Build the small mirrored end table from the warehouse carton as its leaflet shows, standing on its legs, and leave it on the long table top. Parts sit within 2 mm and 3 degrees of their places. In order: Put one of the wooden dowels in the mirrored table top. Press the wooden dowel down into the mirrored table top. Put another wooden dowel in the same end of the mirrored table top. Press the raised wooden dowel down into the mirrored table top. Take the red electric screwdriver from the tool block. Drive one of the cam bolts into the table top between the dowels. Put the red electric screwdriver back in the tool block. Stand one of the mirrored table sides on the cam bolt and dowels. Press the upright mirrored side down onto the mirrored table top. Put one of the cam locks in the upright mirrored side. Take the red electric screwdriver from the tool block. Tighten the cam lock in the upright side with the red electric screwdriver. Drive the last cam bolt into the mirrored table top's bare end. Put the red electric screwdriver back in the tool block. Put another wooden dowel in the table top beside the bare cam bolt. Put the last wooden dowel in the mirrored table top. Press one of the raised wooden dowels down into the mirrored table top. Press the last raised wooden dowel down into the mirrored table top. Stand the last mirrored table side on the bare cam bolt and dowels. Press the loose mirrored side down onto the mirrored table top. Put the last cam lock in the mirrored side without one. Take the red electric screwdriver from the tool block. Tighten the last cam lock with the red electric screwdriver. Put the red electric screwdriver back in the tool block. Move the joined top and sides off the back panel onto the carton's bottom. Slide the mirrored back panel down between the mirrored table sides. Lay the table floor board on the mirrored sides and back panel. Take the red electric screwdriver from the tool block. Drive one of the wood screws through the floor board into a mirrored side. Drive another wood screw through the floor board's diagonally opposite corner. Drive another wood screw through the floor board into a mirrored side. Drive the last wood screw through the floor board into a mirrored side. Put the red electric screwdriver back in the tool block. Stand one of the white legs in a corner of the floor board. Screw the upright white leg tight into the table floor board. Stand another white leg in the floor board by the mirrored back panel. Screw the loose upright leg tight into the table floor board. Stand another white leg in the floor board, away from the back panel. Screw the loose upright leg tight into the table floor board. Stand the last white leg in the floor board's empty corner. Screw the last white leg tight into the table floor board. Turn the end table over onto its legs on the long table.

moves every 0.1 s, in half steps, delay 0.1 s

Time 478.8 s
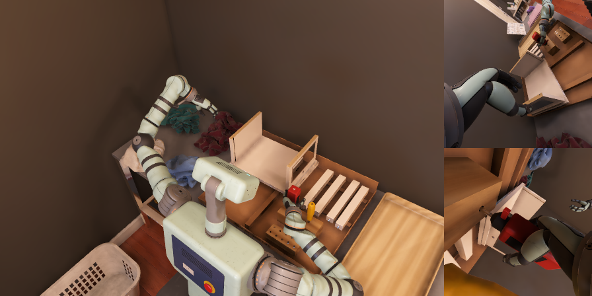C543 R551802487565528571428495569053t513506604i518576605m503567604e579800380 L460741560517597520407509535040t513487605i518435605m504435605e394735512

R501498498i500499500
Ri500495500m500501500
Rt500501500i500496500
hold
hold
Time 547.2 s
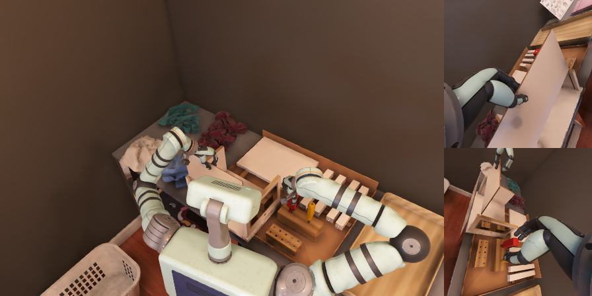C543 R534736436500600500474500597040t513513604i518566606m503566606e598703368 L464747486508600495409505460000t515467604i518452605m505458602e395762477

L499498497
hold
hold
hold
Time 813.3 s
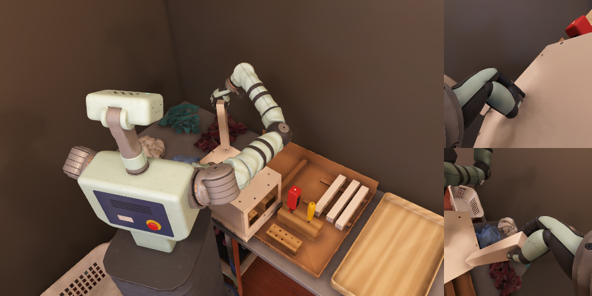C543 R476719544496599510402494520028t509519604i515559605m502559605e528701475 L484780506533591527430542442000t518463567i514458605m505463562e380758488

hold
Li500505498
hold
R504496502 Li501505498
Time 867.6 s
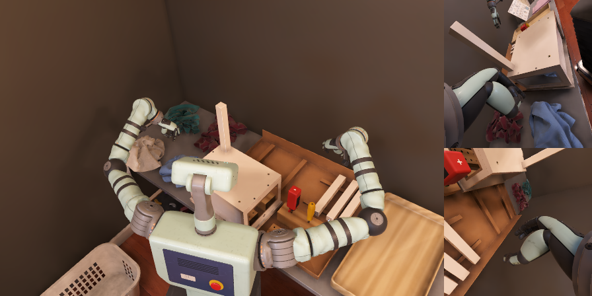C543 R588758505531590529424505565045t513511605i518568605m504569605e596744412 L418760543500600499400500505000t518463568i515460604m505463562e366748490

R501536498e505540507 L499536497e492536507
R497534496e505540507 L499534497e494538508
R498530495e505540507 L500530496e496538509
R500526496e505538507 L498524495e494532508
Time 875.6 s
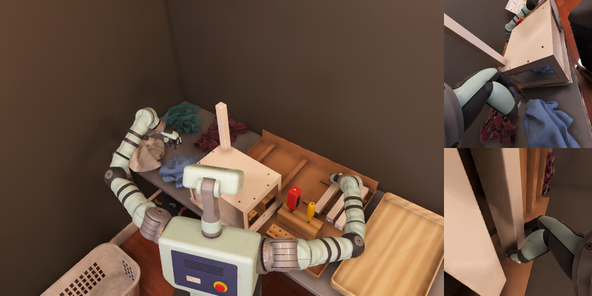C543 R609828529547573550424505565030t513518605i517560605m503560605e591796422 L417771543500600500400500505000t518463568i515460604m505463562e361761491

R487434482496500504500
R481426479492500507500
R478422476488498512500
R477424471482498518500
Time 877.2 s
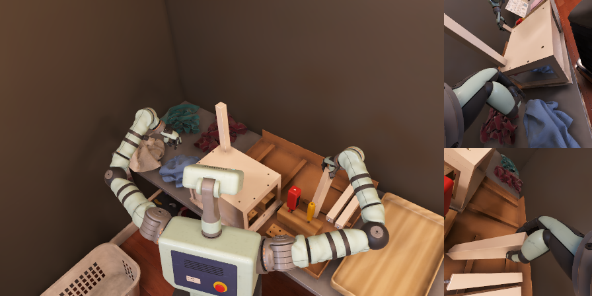C543 R582781497495600498470500595030t511518604i517560605m503560605e599755404 L417771542500600500400500505000t518463568i515460604m505463562e362761491

R480460477496516516500
R486450488499510506500
R485440495501506494500
R479434496504504484500
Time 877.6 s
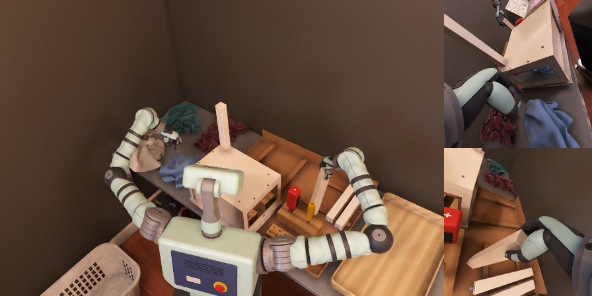C543 R578774493486599497480500598029t513518605i517560605m503560605e599752402 L417771542500600500400500505000t518463568i515460604m505463562e362761491

R477440497503504481500
R480452499503502486500
R487470498503500490500
R496486498
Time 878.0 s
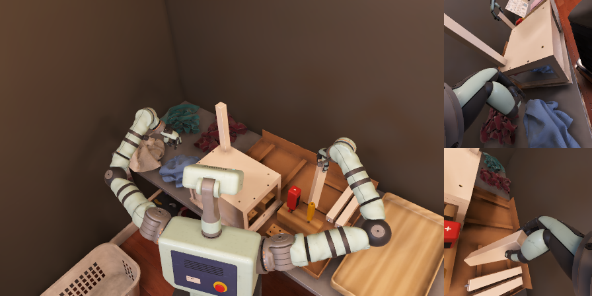C543 R574762493498600500483500599029t513518604i517560605m503560605e598749406 L417771543500600500400500505000t518463568i515460604m505463562e362761491

hold
hold
hold
hold
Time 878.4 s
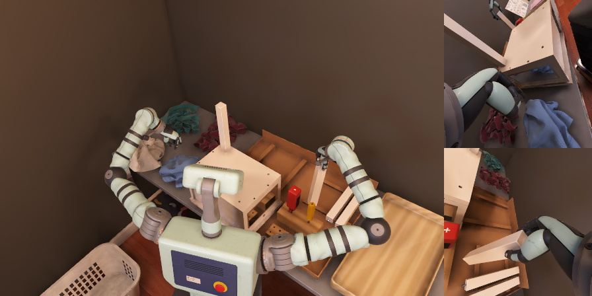C543 R574760493500600500483500599029t513518604i517560605m503560605e598749407 L418771543500600500400500505000t518463568i515460604m505463562e362761491

R497492496 L499494497
R498486495e498490504 L497486496e503486499
R498476495e496480503 L498476495e503472495
R498464495e496472503 L498466495e505466494
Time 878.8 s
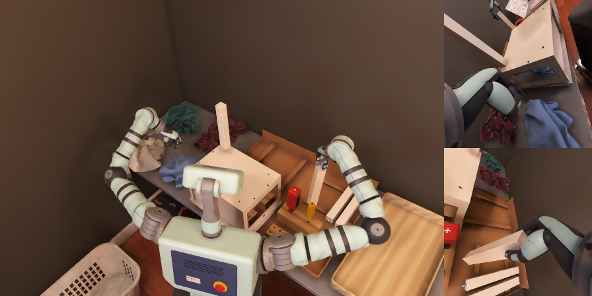C543 R574760493500600500483500598029t513518604i517560605m503560605e598748407 L417770543500600500400500505000t518463568i514460604m505463562e361760491

R498460495e496466504 L498462495e509462495
R498454495e496462504 L500456496503500499500e511456496
R499448497e494456504 L499448497e511450496
R498446499e492458507 L498446499e514450498
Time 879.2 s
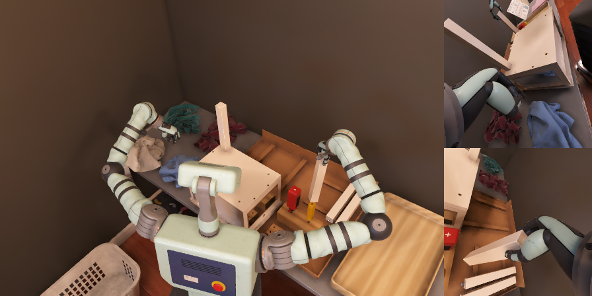C543 R574751492500600500483500599029t513518604i517560605m503560605e597740406 L417762542501600501400500505000t518463568i515460604m505463562e362751489

R499448497e493460505 L499450497e514452498
R499450497e494458504 L499452497e513452497
R499450497503502499500e494456504 L499452497e514452498
R499452497e495456502 L499454497e513452497
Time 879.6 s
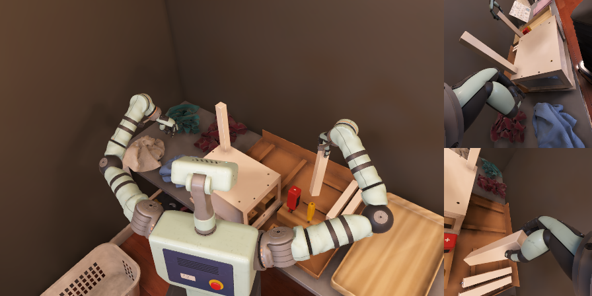C543 R574740492500600500483500599029t513518604i517560605m503560605e595729406 L417750542501600501400501505000t518463568i515460604m505463562e364739488

R499454497500500500500e494456504 L499456497e513454497
R498454499e493456505 L499456497e513454497
R498454499e494456504 L500454500e513452497
R498454499e494456504 L498454499e514452498
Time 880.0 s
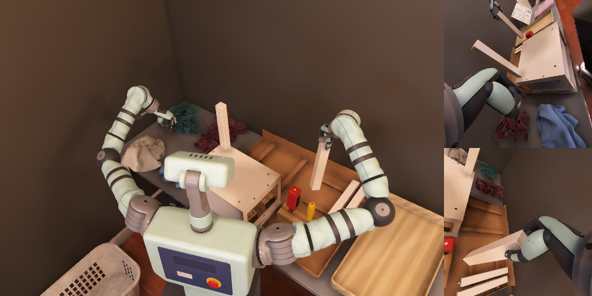C543 R574730492500600501483499599029t513518604i517560605m503560605e594719406 L417741542501600501400501505000t518463568i515460604m505463562e366729487

R501452498e494456504 L499454497e513454497
R499452497t500513497e494456504 L499454497e512454499
R499454497e493460505 L499456497500500500500e513456500
R499456497e494460504 L499456497e513456500
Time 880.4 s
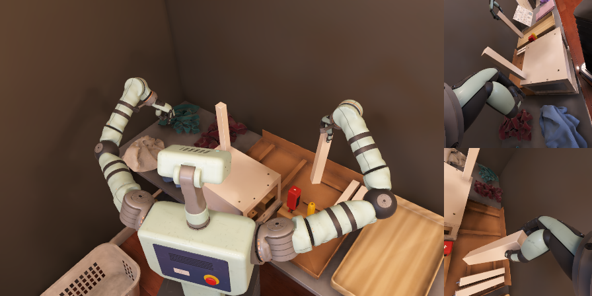C543 R574720492500600501483499599029t513518604i517560605m503560605e593709405 L417731542500600501400500505000t518463568i515460604m505463562e368718486

R500456500e494456504 L501456498e512454499
R498456499e494456504 L499458497e512456499
R499454497e496458504 L499456497e512456499
R499452497e495456506 L498454499e512452499
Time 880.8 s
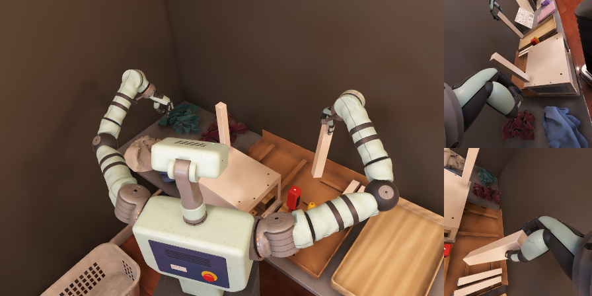C543 R574711493500600501483499599029t513518604i517560605m503560605e592700405 L417722542501600501400501505000t518463568i515460604m505463562e369708485

R499454497e496454504 L499454497e511452501
R498454499e496454504 L499456497499500502500e511454501
R498452499500500500500e495454506 L499454497e511454501
R499458497e496460504 L501460498e511460501
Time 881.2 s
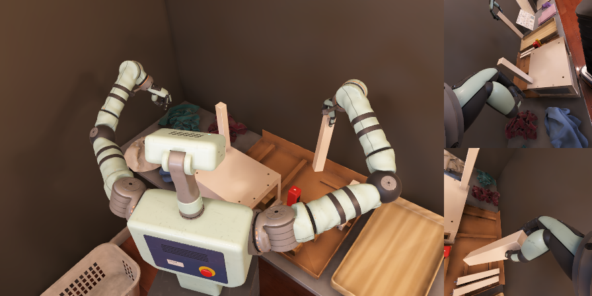C543 R574702493500600501483499599029t513518604i517560605m503560605e591690405 L417712542500600500400500505000t518463568i515460604m505463562e371698484

R499466497e497470505 L498468499e506470501
R499470497e498470504 L498472499e504472500
R499476497e499472502 L499478497e503474499
R499486497e500486504 L500488496e502488501
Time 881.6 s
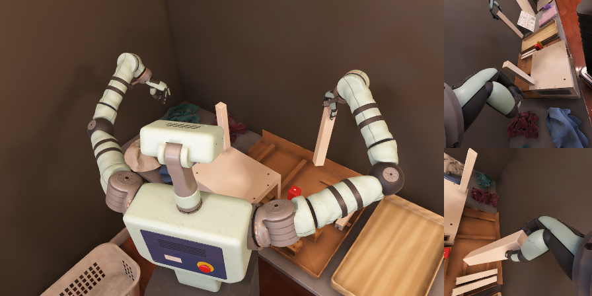C543 R574694493500600500483500599029t513518604i517560605m503560605e591682405 L417705543500600500400500505000t518463568i514460604m505463562e372690484

Re499496506
hold
hold
hold
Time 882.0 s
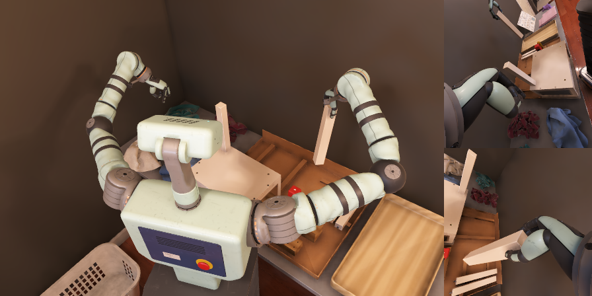C543 R574693493500600500483500599029t513518604i517560605m503560605e591680405 L418704543500600500400500505000t518463568i514460604m505463562e372689484

hold
L497494496 B500503500
B501512499
R495494497498500499500 B502526497
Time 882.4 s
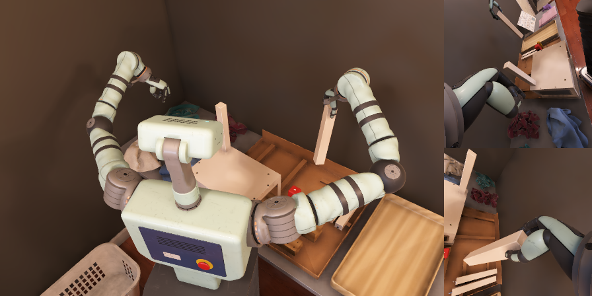C543 R574693493500600500483500599029t513518604i517560605m503560605e590680405 L417704543500600500400500505000t518463568i515460604m505463562e371688484

R485492504498500499500 B503539496
B503550495
B504556495
B504558495
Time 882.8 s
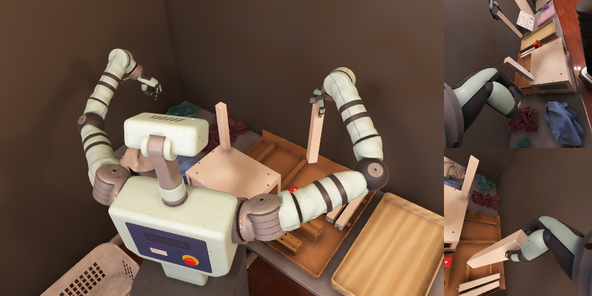C543 R561694497499600500484500599029t512518604i517560605m503560605e575680410 L405704548499600500400499506000t518463568i515460604m505463562e357688491

B504556495
B503550495
B503540496
B502527497
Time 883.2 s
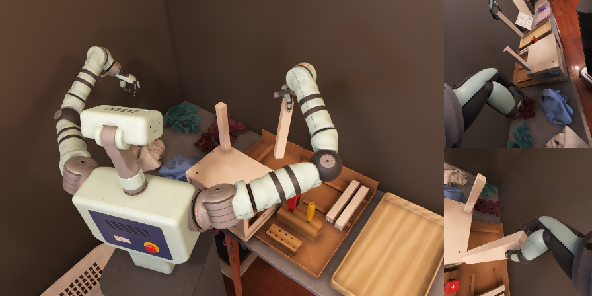C543 R536693505500600500486501599029t512518604i517560605m503560605e553680416 L381704559500600500400500508000t518463568i515460604m505463562e336688501

R513498491 B501513498
hold
hold
hold
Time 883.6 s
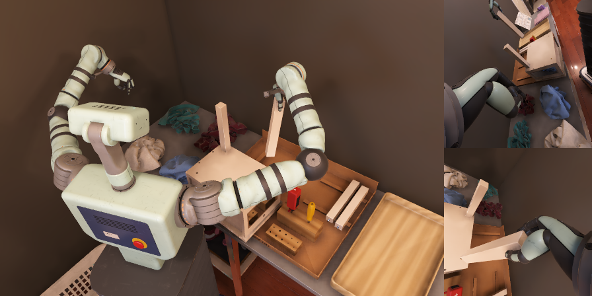C543 R532693507500600500487500599029t512518604i517560605m503560605e546680418 L377704562500600500400500508000t518463568i515460604m505463562e330688504

hold
hold
hold
hold
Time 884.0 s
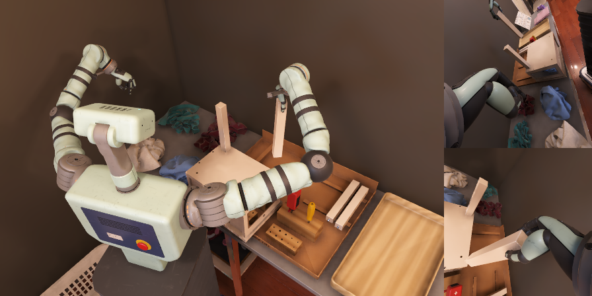C543 R533693506500600500487500599029t512518604i517560605m503560605e546680418 L378704561500600500400500508000t518463568i515460604m505463562e330688504

hold
hold
hold
hold
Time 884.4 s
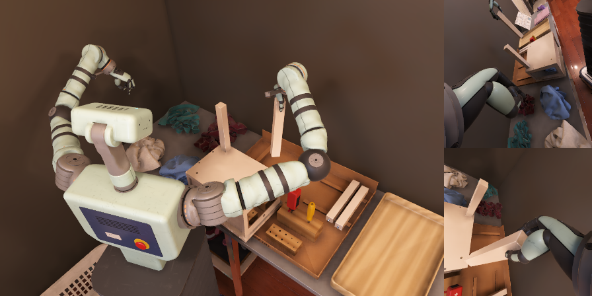C543 R532693507500600500487500599029t512518604i517560605m503560605e546680418 L378704561500600500400500508000t518463568i515460604m505463562e330688504

hold
hold
hold
R483498498500494500500t502513497i500493499 L507490486498496504500
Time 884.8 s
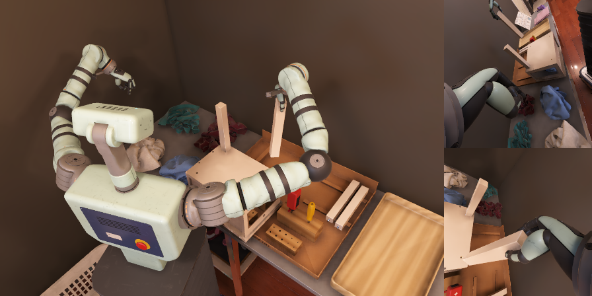C543 R533693507500600500487500599029t512518604i517560605m503560605e546680418 L378704561500600500400500508000t518463568i515460604m505463562e330688504

R465502498503486499500t503522493i500487497m500492498 L517484470496490512500
R440508499503476499500t505534486i500478493m500488496 L530482452495482520500
R418512499503468499500t505538483i499475491m501486495 L542484434492476525500
R406514500504464500500t504538482i499473490m501485494 L547502423493472528500
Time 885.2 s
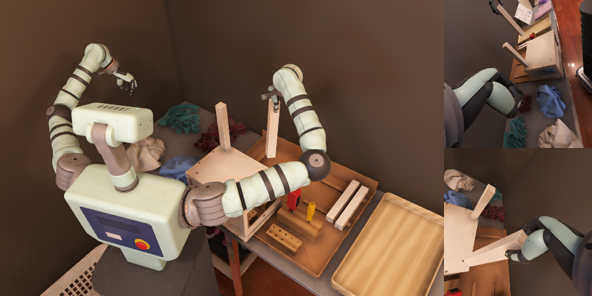C543 R525695507500600501476499597028t513519604i518560606m503560605e546681419 L381702556491600497400491501000t518463568i515460604m505463562e328686503

R399516501504460500500 L547524418496470527500
R396518502504458500500 L546542420500474522500
R394518503504460500500m500485494 L544554426505478518500
R395518504503460499500 L540562428506480514500
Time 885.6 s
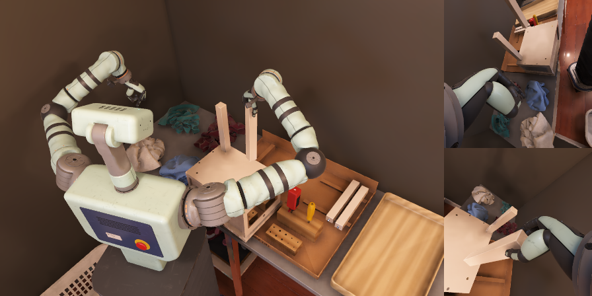C543 R500700508500600505446496584028t514520604i518560606m504560605e543687429 L393708537471595491407470478000t518463568i515460604m505463562e325683501

R396516502504458500500 L540566428508482511500
R397516500504458500500 L539566430510484507500
R397516500504460500500 L541566431512486504500
R396516502504460500500 L543566432513486500500
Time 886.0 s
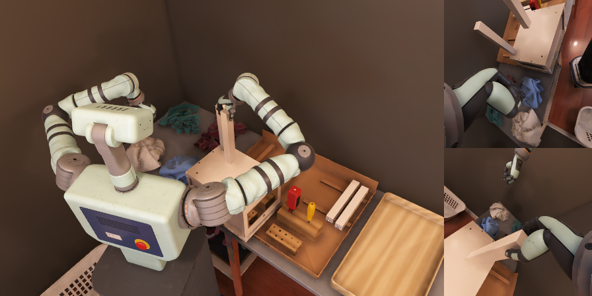C543 R480704509500600507425495566027t514520604i518560606m503559605e538690438 L400721524464593493413464465000t518463568i515460604m505463562e326686502

R398518503505460498500 L545564433513488497500e528536516
R399518501505460498500 L546562434512490493500e539544517
R402516500504462500500 L550560435513490491500e547544519
R417520501504468502500 L554558435514492489500e556550519
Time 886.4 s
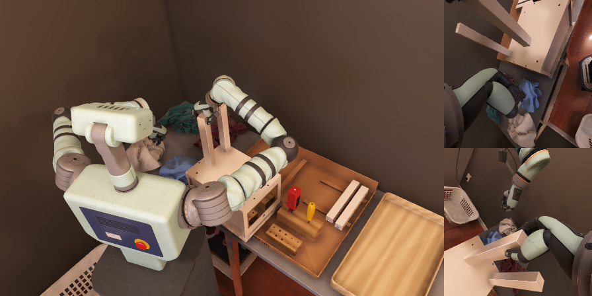C543 R458709510499599510408495539027t514520604i518560606m503559605e528695452 L411736510466594500417470454000t518463568i515460604m505463562e332693505

R440522499504476502500 L560554438515492487500
R465522498502486501500 L567550442515492483500
R487524496502494501500 L574548445514494480500
R500518496 L579544452514496476500
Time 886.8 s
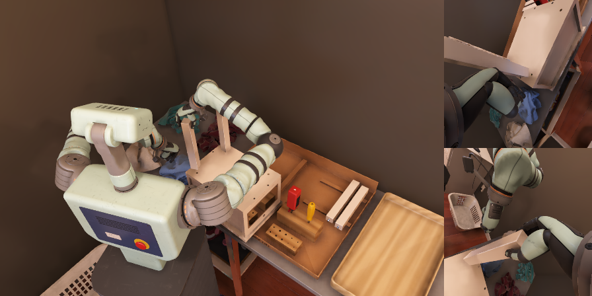C543 R443715511496599511402494521027t514520604i518560606m503559605e519701459 L426751496476597509418485445000t518463568i515460604m505463562e352707509

R502510496 L584540461513496473500
L588536475512496472500
R499498497 L589532488512496472500
L590526502511498470500
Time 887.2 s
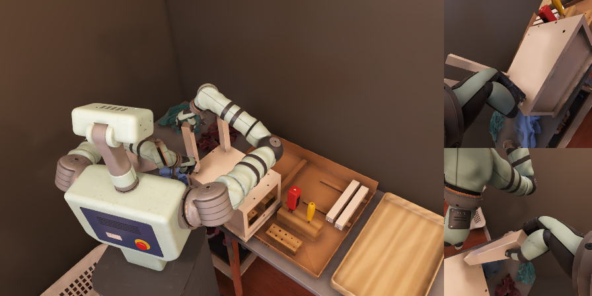C543 R443718511496599512402494520028t514520604i518560606m503559605e519702459 L444759490492598517419504442000t518463568i515460604m505463562e363718507

L590522516509498469500
L590520529508500470500
L587518541505500471500e534508490
L581516549504500473500e532500494
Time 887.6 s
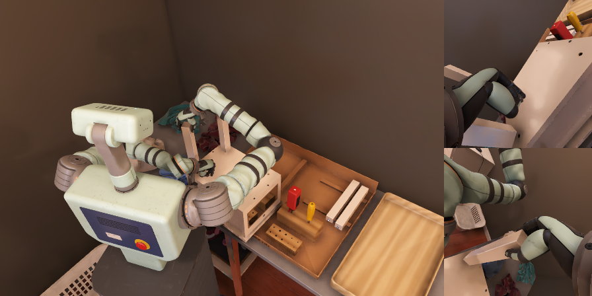C543 R443718511496599512402494521028t514520604i518560606m503559605e519702459 L465765493513596523423524442000t518463568i515460604m505463562e374727502

L574516554504502478500
L558518549503502481500
L539524537503500486500
L520530523502500492500
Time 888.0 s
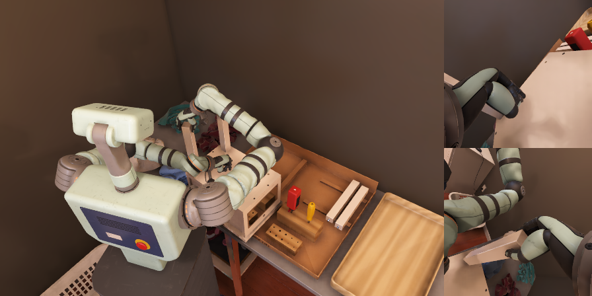C543 R444718511496599512402494521028t514520604i518560606m503559605e519702459 L483770504529592525428539443000t518463568i515460604m505463562e382728499

L505530512
L497524505
L496516503e502502496
hold
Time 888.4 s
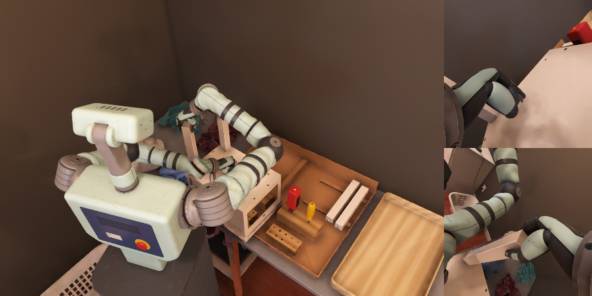C543 R443718511496599512402494521028t514520604i518560606m503559605e519702459 L485776506531591526429540443000t518463568i515460604m505463562e383731498

hold
hold
Rt503538481
hold
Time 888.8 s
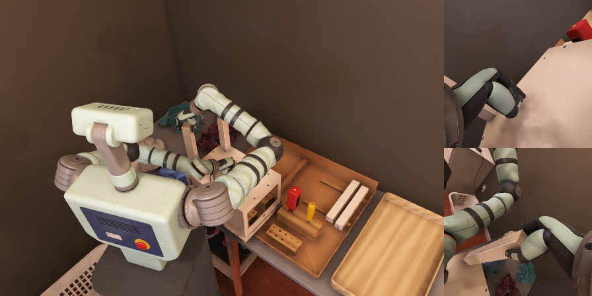C543 R443718511496599512402494521028t514520604i518560606m503559605e519702459 L485777507532591526429541443000t518463568i515460604m505463562e383731498

hold
hold
hold
R495496497
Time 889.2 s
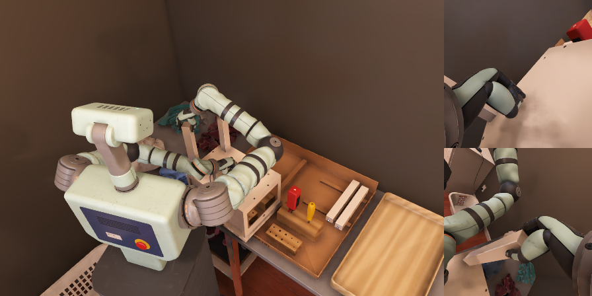C543 R443718511496599512402494521027t513520604i518560606m503560605e519702459 L485777507531591526429541443000t518463568i515460604m505463562e383731498

L498496499
hold
hold
R499498497 L496504498
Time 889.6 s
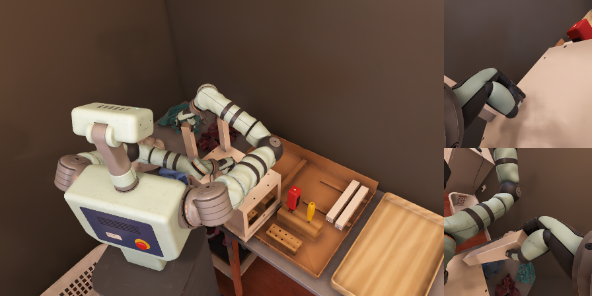C543 R443718511496599512402494521027t513520604i518560606m503560605e519702459 L485777507531591526429541443000t518463568i515460604m505463562e383730498

R500500496 L496512498501498498500
R500502496 L499514497
L499514497
R499498497 L496512498
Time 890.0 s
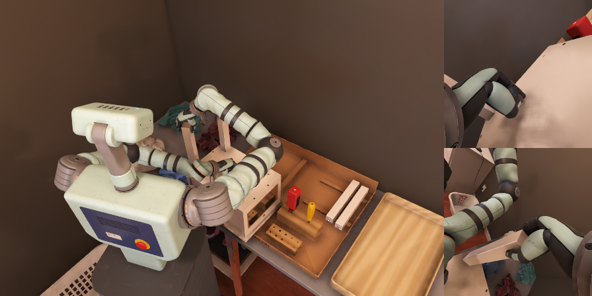C543 R443719511496599512402494521027t513520604i518560606m503560605e519703458 L485779507532591526429541442000t518463568i515460604m505463562e383732497

L496510498
L498514499
L500516500
hold
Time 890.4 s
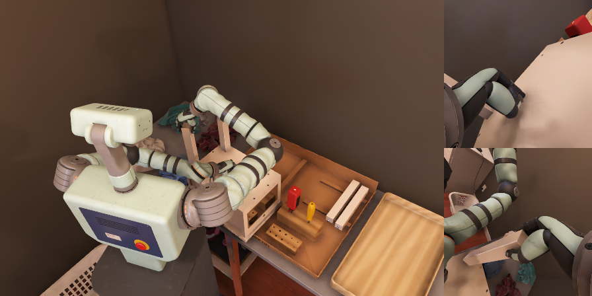C543 R443719510496599512402494521027t513520604i518560606m503560605e519703458 L484780506533591527430542443000t518463568i514458605m505463562e383733496

L501516503
Li501503499
Li501503499
Li501504499
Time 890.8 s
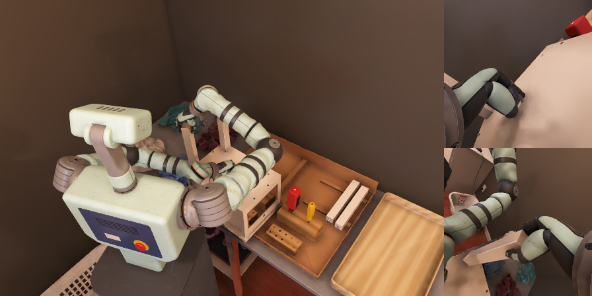C543 R443719510496599512402494521027t513520604i518560606m503560605e519703458 L484780506533591527430542443000t518463568i514458605m505463562e382733496

hold
hold
hold
Li500504499
R504496502
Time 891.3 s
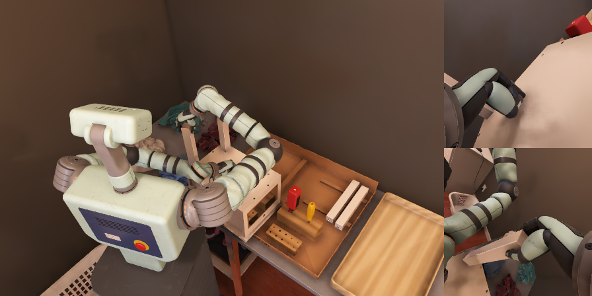C543 R443719510496599512402494521027t513520604i518560606m503560605e519703458 L484780507533591527430542443000t518463568i515459605m505463562e382733496

R505498503
Li501505498
hold
hold
